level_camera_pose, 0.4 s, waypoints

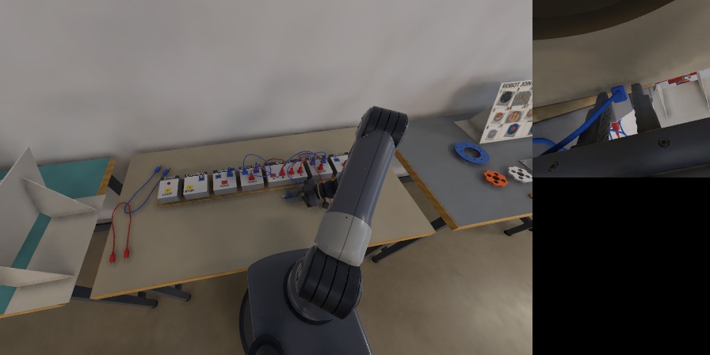R 103 754 443, -89 45 8, -9 -1 -100, 26. Base. Head -10 54. Camera 770, 0 81 59, 100 0 0
R526689361411545508491499400026 B500500500 E500500

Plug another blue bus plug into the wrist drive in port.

R526688361411545509490499401000 E501500
